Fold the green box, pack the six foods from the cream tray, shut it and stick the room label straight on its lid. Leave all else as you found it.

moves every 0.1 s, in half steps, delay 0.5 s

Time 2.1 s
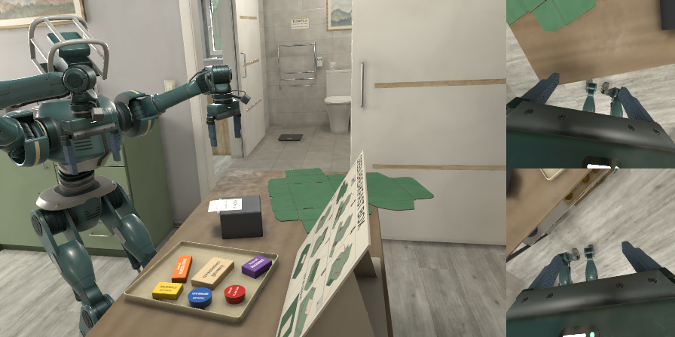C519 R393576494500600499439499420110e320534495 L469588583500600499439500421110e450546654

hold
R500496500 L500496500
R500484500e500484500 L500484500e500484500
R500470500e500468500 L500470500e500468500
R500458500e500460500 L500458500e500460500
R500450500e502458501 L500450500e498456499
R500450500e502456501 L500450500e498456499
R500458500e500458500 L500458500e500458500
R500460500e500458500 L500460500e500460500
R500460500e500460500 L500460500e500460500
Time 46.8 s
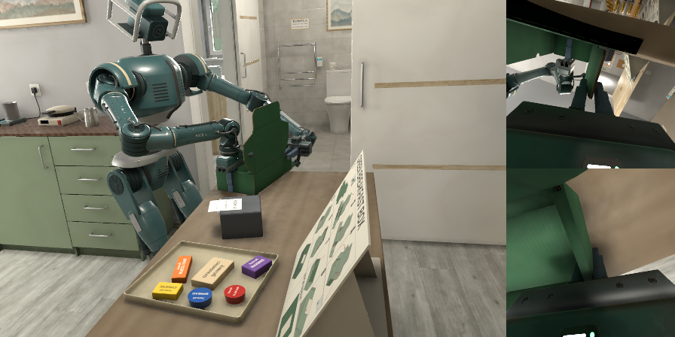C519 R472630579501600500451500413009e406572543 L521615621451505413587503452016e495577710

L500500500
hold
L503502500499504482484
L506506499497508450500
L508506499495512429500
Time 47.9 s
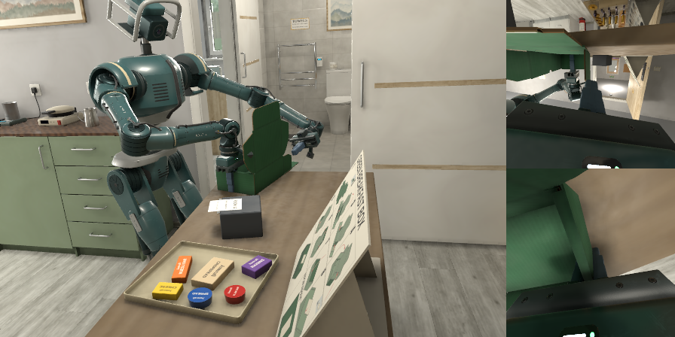C519 R472630579501600500451500413009e406572543 L529616632451522416579472446000e497573712

L507508490502514422500
L501512486509516417500
L492516477516516420500e507454515
L477514481516512435500
L458510499509510457500
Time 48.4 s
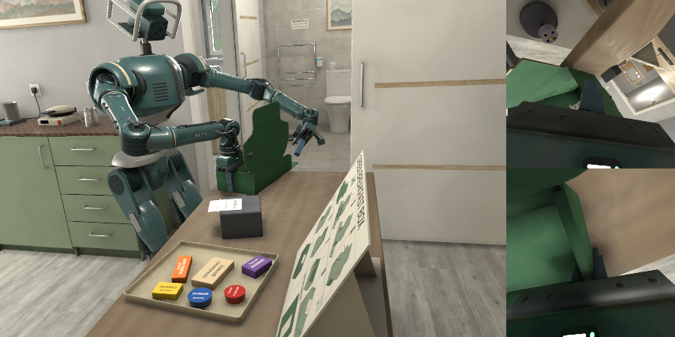C519 R472630579501600500451500413009e406572543 L532617631467549420535427441000e498565722

L443510510505510474500
L435510507504512478500
L438510494509514477500e509456487
L453506483516512475500e517456460
L465504477520512473500e514478461
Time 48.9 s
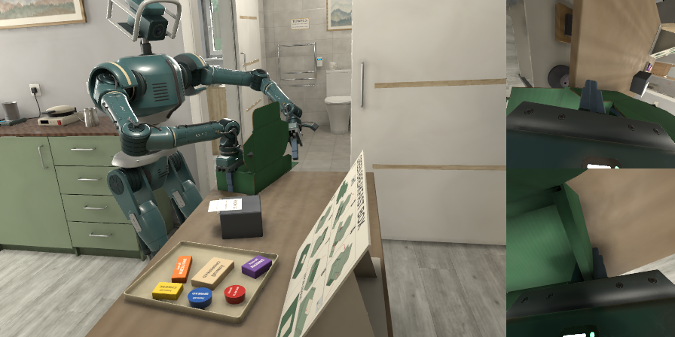C519 R472630579501600500451500413009e406572543 L527621627500570429471432433000e499553730

L472502467526508472500e513504452
L480500453534502468500e518500419
L493496442532496469500e516492393
L504496441528492478500e508494397
L509496454518492489500e502496420
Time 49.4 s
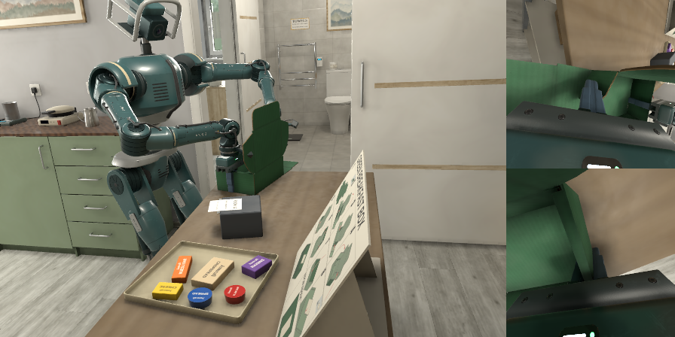C519 R472630579501600500451500413009e406572543 L513622626508575435451446431000e500545728

L505500476
hold
hold
hold
hold
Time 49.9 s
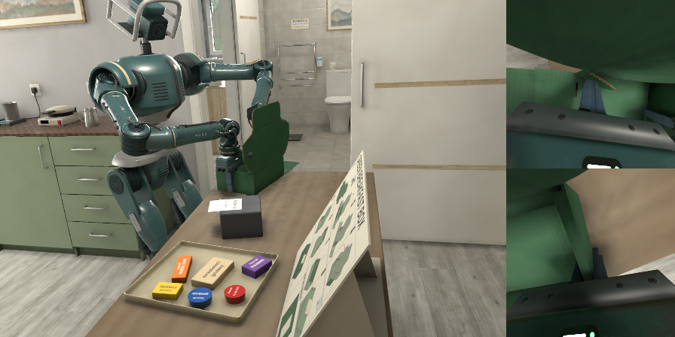C519 R471630579500600500451500413009e406572543 L510622613529586458443480420000e504544706

hold
L503502500
hold
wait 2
L474482515504500505500
L447460535506500512500
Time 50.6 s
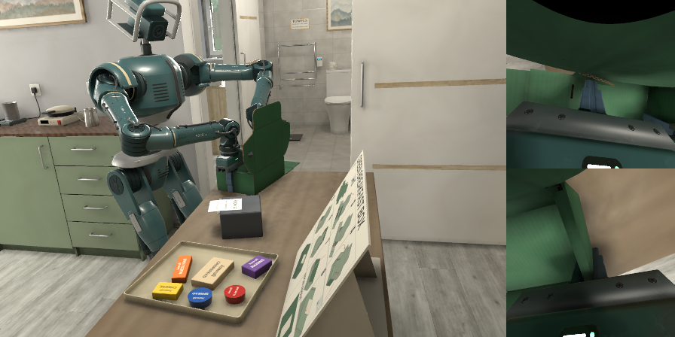C519 R472630579501600500450500413009e406572543 L511622611530586459444481420000e504544701

L447440548507500525500
L458434561510502534500
L453450585508504536500
L440476602504504532500
L433494612503504530500e472502613
